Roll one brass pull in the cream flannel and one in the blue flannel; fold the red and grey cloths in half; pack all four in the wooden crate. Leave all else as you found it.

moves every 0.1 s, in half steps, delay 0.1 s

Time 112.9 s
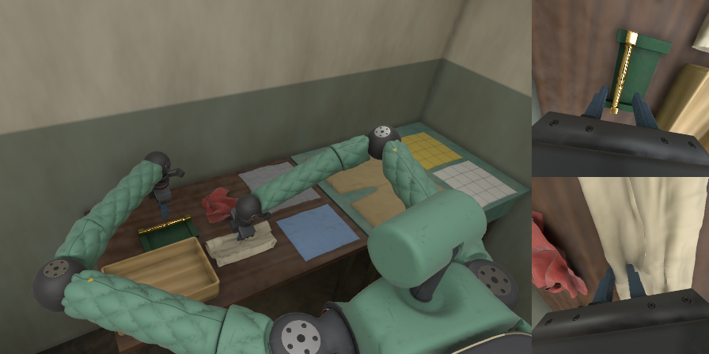C538 R491767491484594529545533417024e611663508 L422746497500600500548500412044e399685372

R503502497500500500490
hold
hold
R503498497
R503494497496500499500
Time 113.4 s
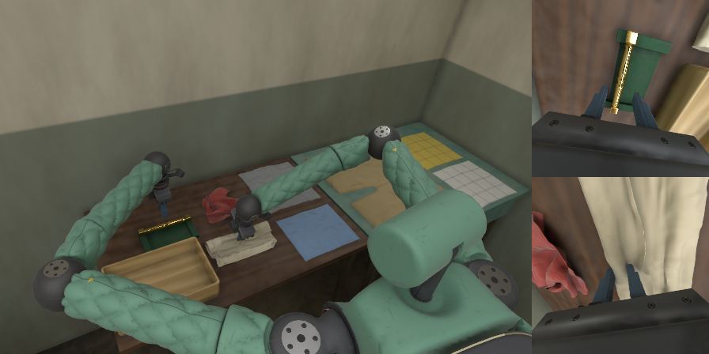C538 R491767491484594529545533417023e611663508 L422746497500600500548500412044e399685372

R504492499485500491500
R502492501474500486500
R500492500469500483500
R500492502467500483500
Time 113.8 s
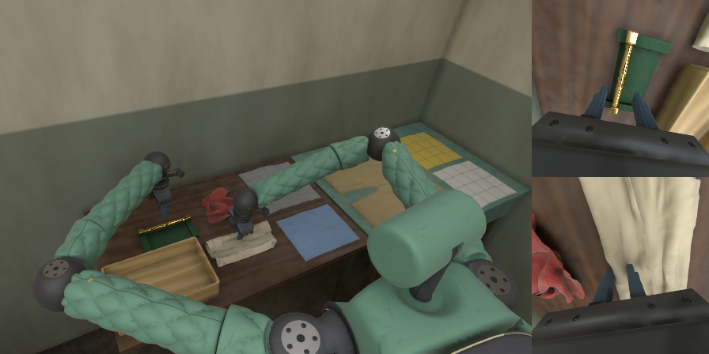C538 R491766492491598517547519414023e612665508 L421746497500600500548500412044e399685372

R500496502469500483500
R500504502467500481500
R500506502467500481500
R500508502467500481500
